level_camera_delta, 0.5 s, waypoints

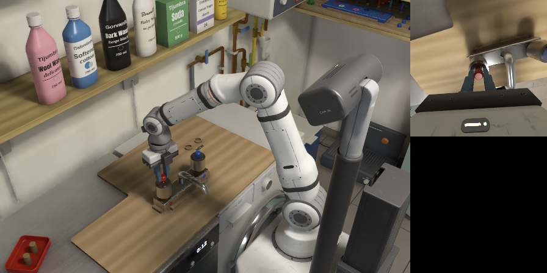R -144 1000 1100, 1 100 0, 76 -1 65, 21. Base. Camera 1147, 0 61 80, 100 0 0

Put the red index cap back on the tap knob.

R500514500500499500479 B500500500
